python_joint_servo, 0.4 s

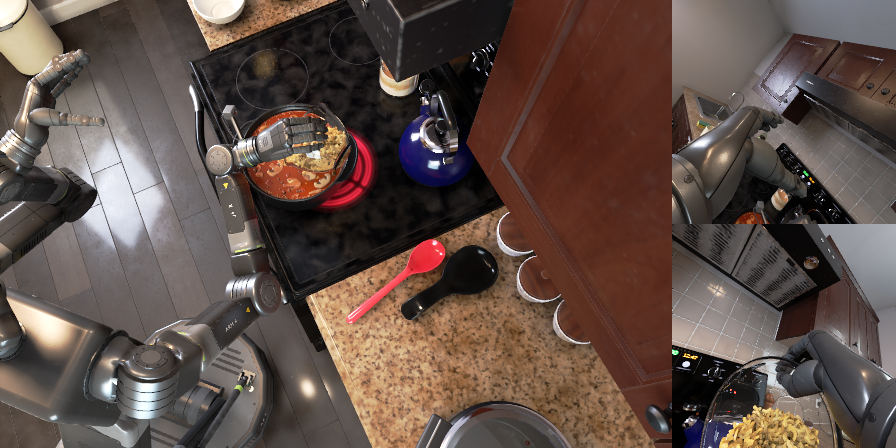R joints 44 11 -33 82 -80 -88 82, 609 -309 274, 57 -78 -25, -7 -35 94, 0, tips 13 41 122, 20 54 125, 4 55 124, -12 57 120, -28 54 109. L joints 61 -5 -21 136 0 -95 90, 417 23 526, 60 -80 -2, -76 -56 -33, 96, tips 15 12 123, 21 -106 124, 4 -106 125, -13 -107 122, -28 -104 102. Torso joints 373. Camera 47 -604 1344, 32 16 -93, 35 -94 -4
right.servo_j([0.767, 0.195, -0.582, 1.432, -1.391, -1.528, 1.424])
right.gripper.move(0.000)
right.move_thumb(0.013, 0.041, 0.122)
right.move_index(0.020, 0.054, 0.125)
right.move_middle(0.004, 0.055, 0.124)
right.move_ring(-0.012, 0.057, 0.120)
right.move_little(-0.028, 0.054, 0.109)
left.servo_j([1.062, -0.092, -0.364, 2.379, 0.001, -1.651, 1.563])
left.gripper.move(0.096)
left.move_thumb(0.015, 0.012, 0.123)
left.move_index(0.021, -0.106, 0.124)
left.move_middle(0.004, -0.106, 0.125)
left.move_ring(-0.013, -0.107, 0.122)
left.move_little(-0.028, -0.104, 0.102)
torso.move(0.373)

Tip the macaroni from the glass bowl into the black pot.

right.servo_j([0.766, 0.224, -0.648, 1.411, -1.439, -1.477, 1.338])
right.move_thumb(0.021, 0.071, 0.107)
right.move_index(0.020, 0.037, 0.117)
right.move_middle(0.004, 0.053, 0.122)
right.move_ring(-0.012, 0.053, 0.120)
right.move_little(-0.028, 0.054, 0.108)
left.servo_j([1.062, -0.092, -0.364, 2.380, 0.001, -1.652, 1.563])
